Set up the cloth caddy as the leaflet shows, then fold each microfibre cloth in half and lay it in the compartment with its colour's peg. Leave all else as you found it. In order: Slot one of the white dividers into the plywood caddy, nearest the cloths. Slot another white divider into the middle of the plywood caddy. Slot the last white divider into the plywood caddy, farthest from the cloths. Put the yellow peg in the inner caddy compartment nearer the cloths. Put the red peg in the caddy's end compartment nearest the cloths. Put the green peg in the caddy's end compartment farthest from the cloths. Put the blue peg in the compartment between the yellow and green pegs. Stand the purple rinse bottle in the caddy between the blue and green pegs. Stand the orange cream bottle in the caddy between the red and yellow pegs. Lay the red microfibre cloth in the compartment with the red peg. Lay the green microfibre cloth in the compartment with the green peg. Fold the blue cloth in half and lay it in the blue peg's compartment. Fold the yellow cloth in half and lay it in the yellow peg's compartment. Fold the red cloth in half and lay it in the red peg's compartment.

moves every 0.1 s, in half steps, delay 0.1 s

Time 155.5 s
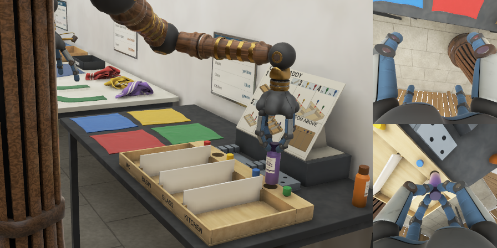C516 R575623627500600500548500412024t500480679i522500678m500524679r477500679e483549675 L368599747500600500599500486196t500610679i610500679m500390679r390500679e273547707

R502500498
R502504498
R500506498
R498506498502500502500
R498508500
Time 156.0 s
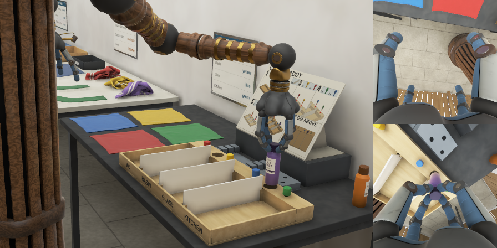C516 R575624627500600500548500412024t500480679i522500678m500524679r477500679e483549675 L368599747500600500599500486196t500610679i610500679m500390679r390500679e273547707

R500510498
R502510498
R502508498
R500508496m499473484r527500483
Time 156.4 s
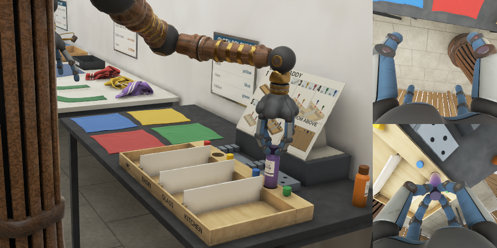C516 R575626627500600500548501412024t500480679i522500678m500524679r477500679e483550675 L368599747500600500599500486196t500610679i610500679m500390679r390500679e273547707

R500510496
R500510498
R500508498
R500508498
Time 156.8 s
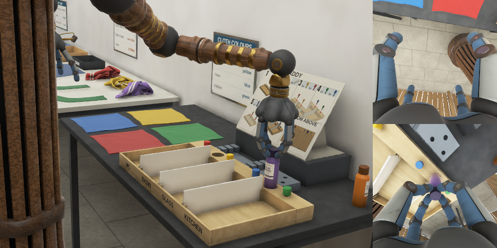C516 R575629628499600500548501412024t500480679i522500678m500524679r477500679e483551674 L368599747500600500599500486196t500610679i610500679m500390679r390500679e273547707

R502510498
R502510496
R500508496
R500508498
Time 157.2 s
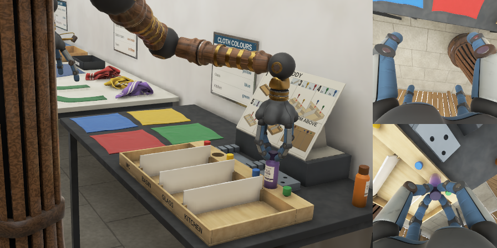C516 R575631628499600500548501412024t500480679i522500678m500524679r477500679e483552674 L368599747500600500599500486196t500610679i610500679m500390679r390500679e273547707

R500510498
R500510496
R500508496
R500508498
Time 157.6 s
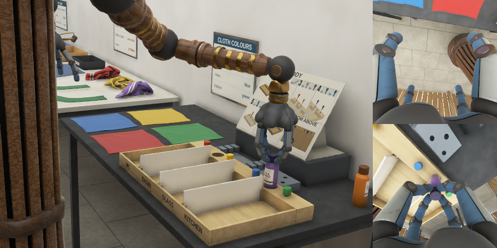C516 R574634628500600500548501412024t500480679i522500678m500524679r477500679e483553673 L368599747500600500599500486196t500610679i610500679m500390679r390500679e273547707

R502510498
R502510498
R500508498
R500508498
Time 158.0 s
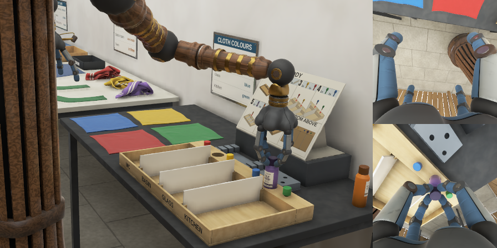C516 R575636628499600500548501412024t500480679i522500678m500524679r477500679e483555673 L368599747500600500599500486196t500610679i610500679m500390679r390500679e273547707

R500508496
R500508496
R500498498
R502498496
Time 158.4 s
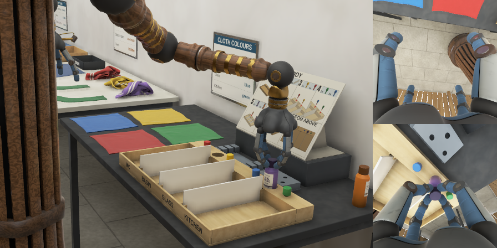C516 R574637628500600501548501412024t500480679i522500678m500524679r477500678e482555672 L368599747500600500599500486196t500610679i610500679m500390679r390500679e273547707

hold
hold
hold
hold
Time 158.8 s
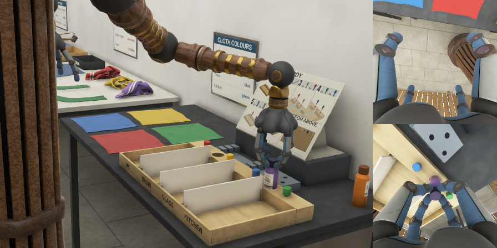C516 R575637628500600501548501412024t500480679i522500678m500524679r477500678e483555672 L368599747500600500599500486196t500610679i610500679m500390679r390500679e273547707

R500500498t500512494i482500490m499481490r519500490
Rt500504498i494500497m500494497r506500497
Rt500499500i501500500m500501500r499500500
Rt500499500i501500500m500501500r499500500
Rt500498500i502500500m500501500r499500500
Rt500498499i502500499m500502499r498500499
Rt500493499i506500499m500506499r494500499
Rt500491499i508500500m500509499r492500499
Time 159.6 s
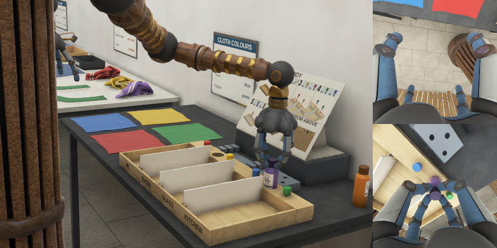C516 R575637628500600500548501412030t500477679i525500678m500527679r475500679e483555672 L368599747500600500599500486196t500610679i610500679m500390679r390500679e273547707

Rt500493500i506500501m500506500r495500500
Ri503500501m500501501r498500501
hold
hold
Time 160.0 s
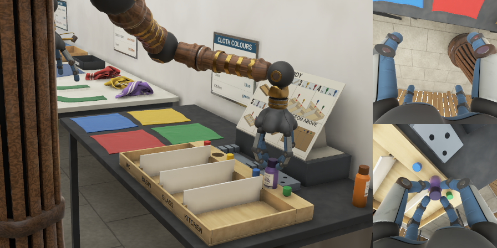C516 R575637628500600500548501412045t500469678i531500679m500534678r468500678e483555672 L368599747500600500599500486196t500610679i610500679m500390679r390500679e273547707

hold
hold
R500492496
R500480496
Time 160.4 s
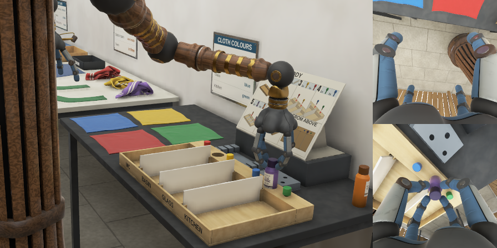C516 R574637628500600500548501412044t500469679i531500679m500532679r469500679e483555672 L368599747500600500599500486196t500610679i610500679m500390679r390500679e273547707

R502462498
R504450500
R514450497500494500500
R525458493500488500500
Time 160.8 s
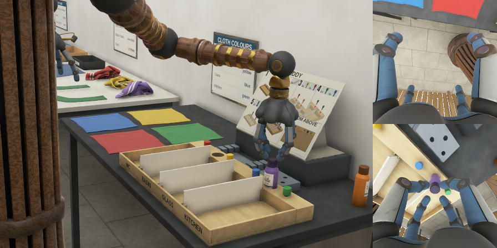C516 R575628628500600501549501413044t500469679i531500679m500532679r469500679e483552674 L368599747500600500599500486196t500610679i610500679m500390679r390500679e273547707

R532476495500480502500
R534490495500470502500e529500491
R538498496500466500500e529506487
R542500496500466498500e531508485
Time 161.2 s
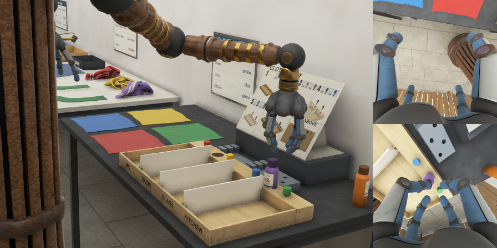C516 R581624627499600500562501421044t500469679i531500679m500532679r469500679e489551673 L368599747500600500599500486196t500610679i610500679m500390679r390500679e273547707

R544500494500466498500
R546500494502466500500
R546500494502466500500
R546500496500466500500
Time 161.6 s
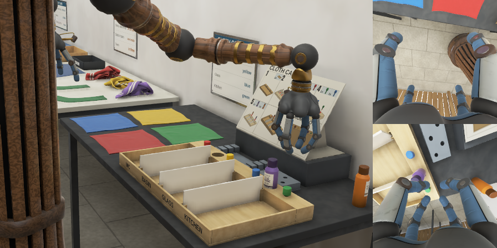C516 R591624627499600500580501440044t500469679i531500679m500532679r469500679e497553669 L368599747500600500599500486196t500610679i610500679m500390679r390500679e273547707

R544500496500466500500
R544500494502466498500
R546500494502466498500
R546500494502466498500e536498478
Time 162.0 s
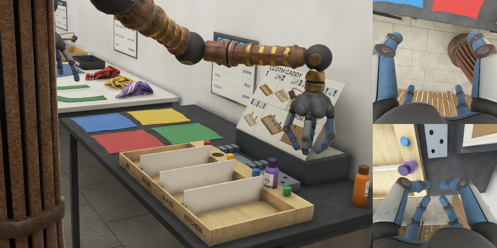C516 R601624626499600500593501464044t500469679i531500679m500532679r469500679e505555664 L368599747500600500599500486196t500610679i610500679m500390679r390500679e273547707

R546500496502466498500e536494480
R544500496500466500500
R544498494500466500500
R546498494502466498500
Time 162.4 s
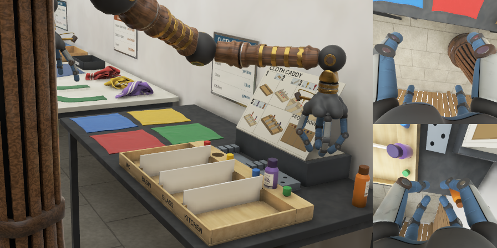C516 R611624626499600500600501490044t500469679i531500679m500532679r469500679e513554659 L368599747500600500599500486196t500610679i610500679m500390679r390500679e273547707

R546500496502466498500
R544500496500466498500
R544498496500468498500
R544498494502468498500
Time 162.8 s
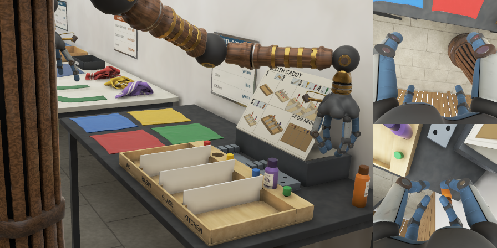C516 R621624625499600499599501517044t500469679i531500679m500532679r469500679e521554652 L368599747500600500599500486196t500610679i610500679m500390679r390500679e273547707

R544498494502466500500
R544500496502466500500e539484470
R544500496502466498500
R544498496500466498500
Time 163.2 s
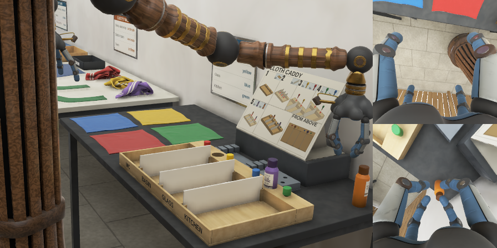C516 R633624624499600500589501545044t500469679i531500679m500532679r469500679e530552645 L368599746500600500599500486196t500610679i610500679m500390679r390500679e273547707

R544498496500466498500
R542498496502466498500
R536500496502466498500
R528506495502470498500
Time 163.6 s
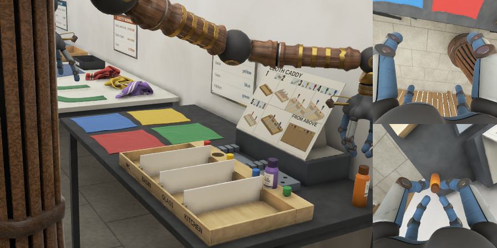C516 R642624624500600499574501567044t500469679i531500679m500532679r469500679e538549637 L368599747500600500599500486196t500610679i610500679m500390679r390500679e273547707

R520522496502482498500
R516536498
R508534497500500500500
R502522496
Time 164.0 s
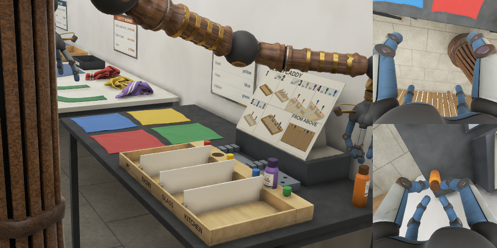C516 R647629624500600500566500576044t500469679i531500679m500532679r469500679e543549630 L368599746500600500599500486196t500610679i610500679m500390679r390500679e273547707

R498510498
hold
hold
hold
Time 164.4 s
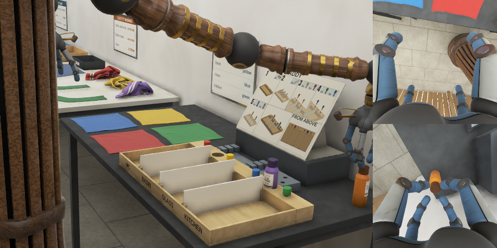C516 R647632623500600500566500575044t500469679i531500679m500532679r469500679e544550629 L368599746500600500599500486196t500610679i610500679m500390679r390500679e273547707

hold
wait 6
R496502498
R496506500
R498508500
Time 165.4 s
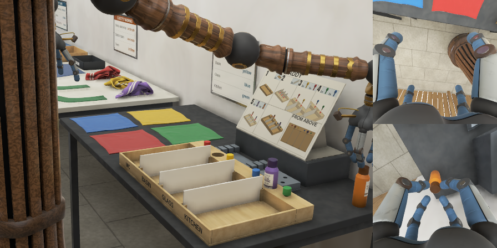C516 R647632623500600500566500575044t500469679i531500679m500532679r469500679e544550629 L368599746500600500599500486196t500610679i610500679m500390679r390500679e273547707

R498508498
R498510498
R498510498e504496496
R498508496
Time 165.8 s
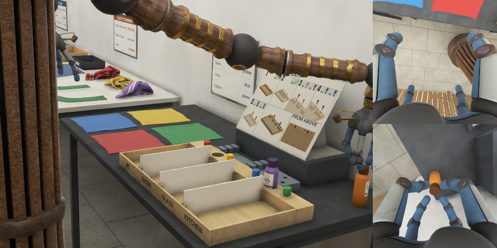C516 R647635624500600500566500575044t500469679i531500679m500532679r469500679e544551628 L368599746500600500599500486196t500610679i610500679m500390679r390500679e273547707

R498508498
R498510498
R498508498
R498508498
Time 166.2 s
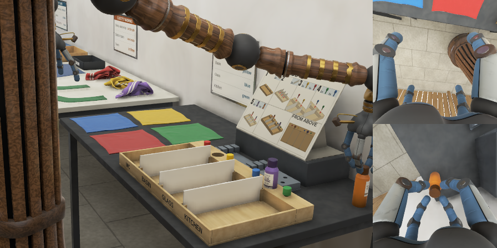C516 R647637624500600500566500575044t500469679i531500679m500532679r469500679e544551628 L368599746500600500599500486196t500610679i610500679m500390679r390500679e273547707

R498506498
R498504498
hold
hold
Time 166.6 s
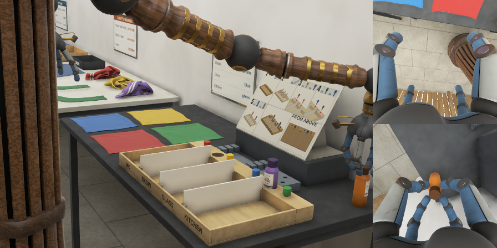C516 R647639624500600500566500575044t500469679i531500679m500532679r469500679e544551627 L368599746500600500599500486196t500610679i610500679m500390679r390500679e273547707

Rm500499500r501500500
Rt500504500i495500500m500495500r505500500
hold
Rt500504500m500495500r505500500
Rt500504500i495500500m500494500r506500500
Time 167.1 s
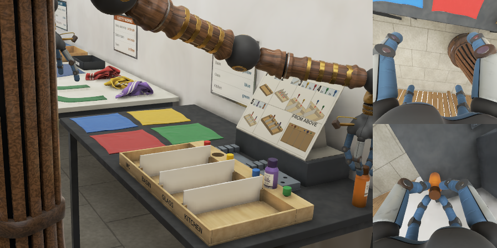C516 R647639624500600500566500575036t500472679i528500679m500528679r473500679e544551627 L368599746500600500599500486196t500610679i610500679m500390679r390500679e273547707

Rt500504500i495500500m500494500r505500500
Rt500504500i495500500m500494500r506500500
Rt500505500i498500500m500499499r501500499
Rt500503498i494500497m500492496r508500496
Rt500510494i484500491m500483490r518500490
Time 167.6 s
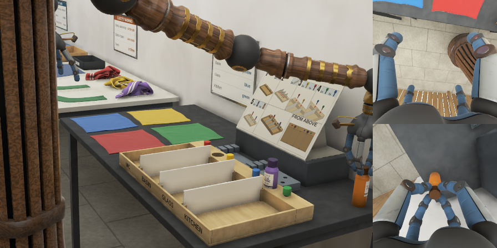C516 R647639624500600500566500575028t500476679i524500680m500524680r476500680e544551627 L368599746500600500599500486196t500610679i610500679m500390679r390500679e273547707

Rt500515490i475500485m500473484r527500484
Rt500517490i474501484m500473484r527500484
Rt500516491i475501485
hold
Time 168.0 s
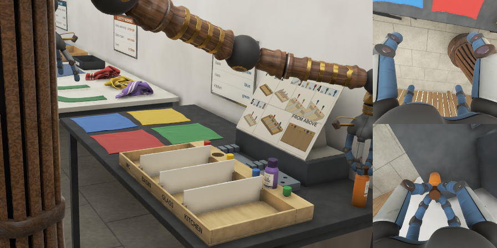C516 R647639624500600500566500575025t500477678i523500678m500522678r478500679e544552627 L368599746500600500599500486196t500610679i610500679m500390679r390500679e273547707

Rt500510495i483501491m500482490r518500490
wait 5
R498496498
hold
hold
R498490498
R498482498
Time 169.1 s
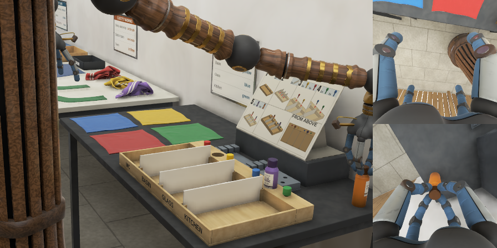C516 R647639624500600500566500575026t500477678i523499678m500522678r478500679e544552627 L368599746500600500599500486196t500610679i610500679m500390679r390500679e273547707

R498472498
R498460498
R498446498t500513493i480501489m499479489r521500488
R496436500t500515492i477501487m499477487r524500487
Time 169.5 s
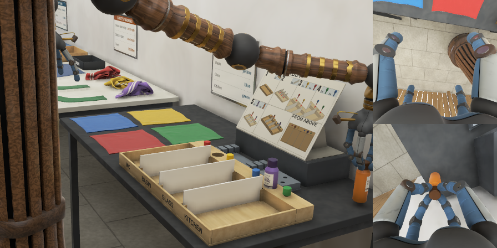C516 R647634623500600500566500575026t500477678i523499678m500522678r478500679e543550629 L368599746500600500599500486196t500610679i610500679m500390679r390500679e273547707

R496434498t500516491i475501485m499475485r526500485e500472518
R494436499e500472518
R482442504500506500500e489482527
R466454505500512500500
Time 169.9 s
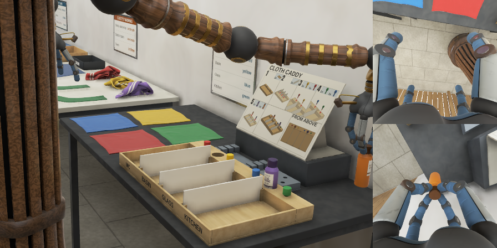C516 R647622623500600500566500575025t500477678i523500678m500522678r478500679e542545634 L368599746500600500599500486196t500610679i610500679m500390679r390500679e273547707

R451472511500520502500
R443488514498528502500
R439496514498530500500
R437496514500528502500e450512545
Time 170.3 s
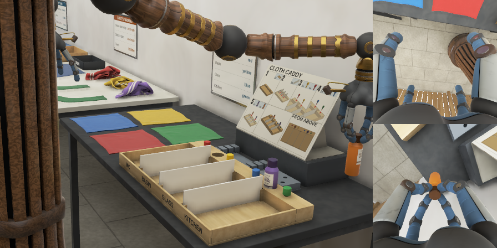C516 R637613626500600500576500565025t500477678i523500678m500522678r478500679e534547644 L368599746500600500599500486196t500610679i610500679m500390679r390500679e273547707

R437496514500528502500e452508543
R437496514500528502500e450512539
R435496514500528502500e449510537
R437496514498528502500
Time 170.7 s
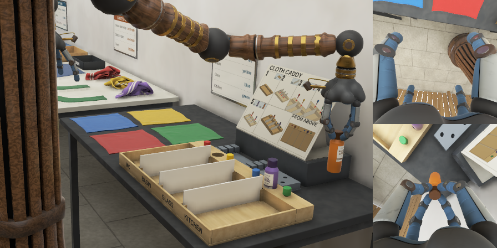C516 R623613630501600501589499546025t500477678i523500678m500522678r478500679e522550654 L368599747500600500599500486196t500610679i610500679m500390679r390500679e273547707

R439498514498528502500
R439498516500526502500
R439496518500526502500
R440498520500526502500e447500529
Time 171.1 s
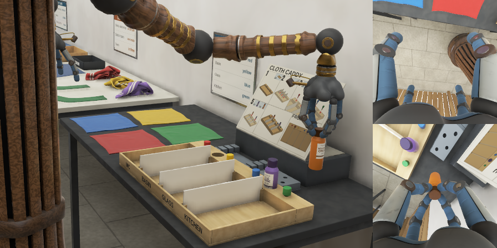C516 R611612633501600500596499529025t500477678i523500678m500522678r478500679e509553662 L368599747500600500599500486196t500610679i610500679m500390679r390500679e273547707

R442498524500526502500e447496529
R444498526500526502500e448498527
R445498530498528502500e448498525
R447498531498530502500e446494523
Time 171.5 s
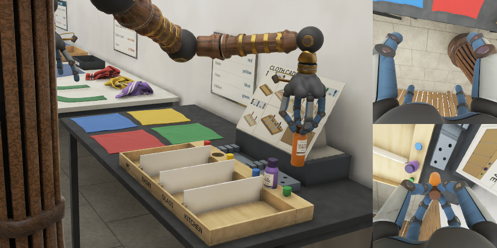C516 R596612639501600501600499506025t500477678i523500678m500522678r478500679e497553668 L368599747500600500599500486196t500610679i610500679m500390679r390500679e273547707

R449498535500530502500e448490523
R451498537500530502500e450490521
R454500539500528502500e450490519
R456500542500528500500e449490517
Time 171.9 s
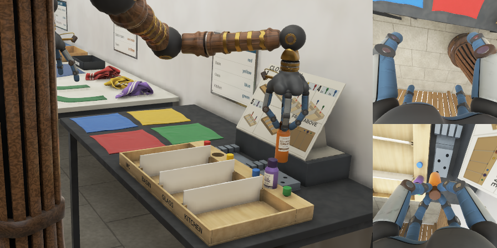C516 R584612648500600500598500482025t500477678i523500678m500522678r478500679e484552674 L368599747500600500599500486196t500610679i610500679m500390679r390500679e273547707

R456500542500528500500e449488517
R456500542500526502500
R456498542500526502500
R456498542502528502500
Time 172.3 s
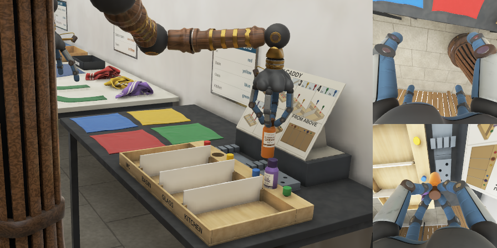C516 R574612658500600500592500462025t500477678i523500678m500522678r478500679e472550677 L368599747500600500599500486196t500610679i610500679m500390679r390500679e273547707

R456500542502528500500
R456500542500526500500
R456500542500526500500e453482509
R456500542500526502500e453480509
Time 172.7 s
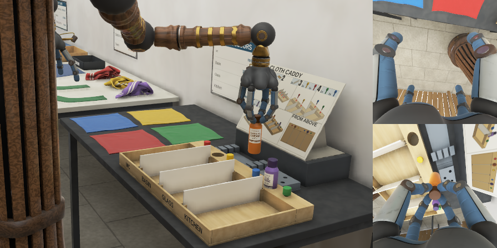C516 R564612668500600500582500443025t500477678i523500678m500522678r478500679e461547680 L368599747500600500599500486196t500610679i610500679m500390679r390500679e273547707

R456500542500526502500e454484506
R458500542500526500500e454486504
R456498542500528500500e454484502
R456498542502528500500e456484502
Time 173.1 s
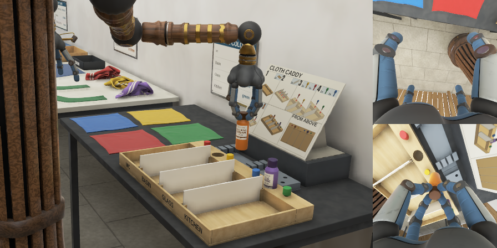C516 R554613679500600500568500427025t500477678i523500678m500522678r478500679e450544681 L368599747500600500599500486196t500610679i610500679m500390679r390500679e273547707

R456500542502526500500i475502485m498475486e456486500
R456500542500526502500e462486500
R458498542500528502500e464484500
R460502538500528500500e466486499
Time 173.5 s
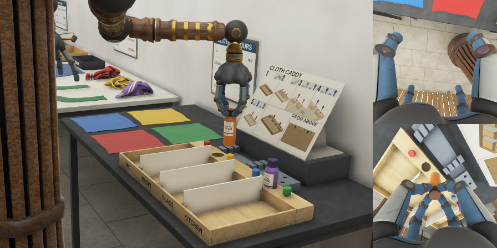C516 R544613689500600500551500414025t500477678i522500678m500522679r478500679e440540681 L368599747500600500599500486196t500610679i610500679m500390679r390500679e273547707

R467514531500520500500
R476528522502512500500
R489534509502506500500
R498534500
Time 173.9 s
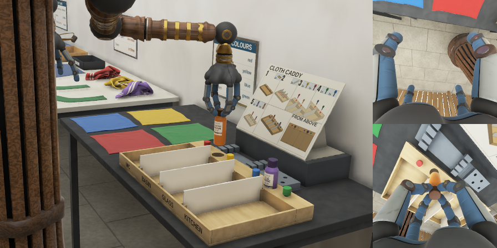C516 R536617697500600500536500407025t500477678i522500678m500522679r478500679e434540680 L368599747500600500599500486196t500610679i610500679m500390679r390500679e273547708

R500526496
R500514496
hold
hold
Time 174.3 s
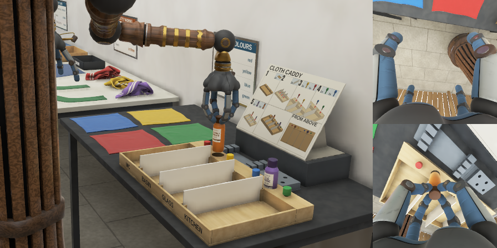C516 R536623697500600500536500407025t500477678i522500678m500522679r478500679e434543679 L368599747500600500599500486196t500610679i610500679m500390679r390500679e273547708

hold
R502498498m499475485r526501484
hold
R502500496
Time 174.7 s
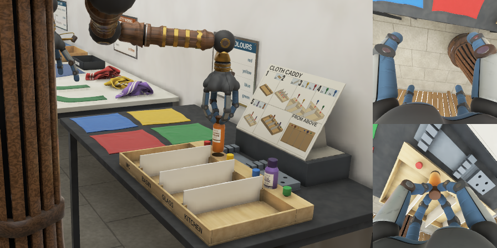C516 R536623697500600501536501407025t500477678i522500678m500522679r478500679e434543679 L368599747500600500599500486196t500610679i610500679m500390679r390500679e273547708

R502500496
R502502496
R502506496
R502508496500500502500
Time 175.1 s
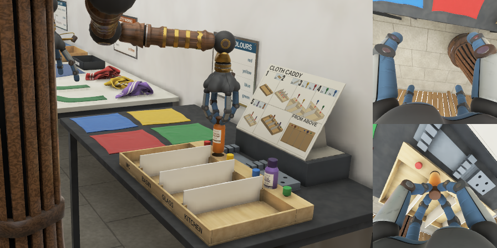C516 R536624697500600501536501407025t500477678i522500678m500522679r478500679e434543679 L368599747500600500599500486196t500610679i610500679m500390679r390500679e273547708

R504508496
R504508496
R502508496
R500508498
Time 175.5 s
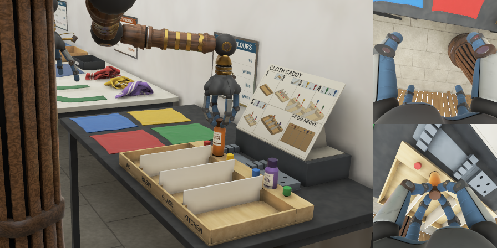C516 R537626697499600501536501407025t500477678i522500678m500522679r478500679e435544679 L368599747500600500599500486196t500610679i610500679m500390679r390500679e273547708

R500508498
R500508498
R500508496
R500508496
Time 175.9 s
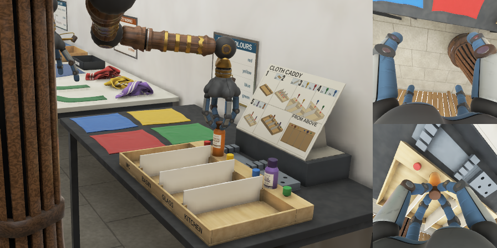C516 R536629697499600501536501407025t500477678i522500678m500522679r478500679e435546679 L368599747500600500599500486196t500610679i610500679m500390679r390500679e273547708

R502508498
R502508498
R500510496e506498501
R500510496
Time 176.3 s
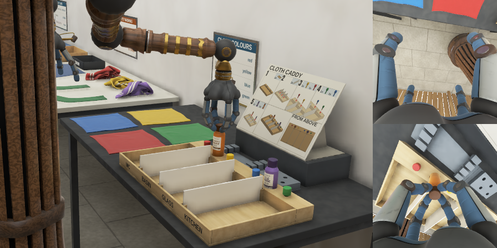C516 R536631697499600500536501407025t500477678i522500678m500522679r478500679e436547678 L368599747500600500599500486196t500610679i610500679m500390679r390500679e273547708

R500508498
R500508496
R502508496
R502508498
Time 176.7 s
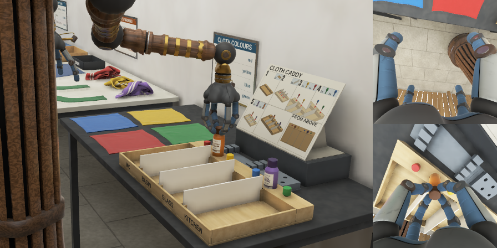C516 R536634697499600501536501407025t500477678i522500678m500522679r478500679e436547678 L368599747500600500599500486196t500610679i610500679m500390679r390500679e273547707

R500508498
R500508498
R500508498
R500508496
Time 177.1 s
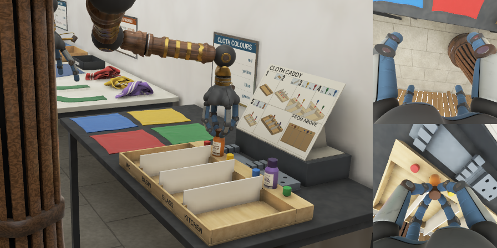C516 R536636697499600500536501407025t500477678i522500678m500522679r478500679e436548678 L368599747500600500599500486196t500610679i610500679m500390679r390500679e273547707

R500508496
R502508498
R502508498
R500498496
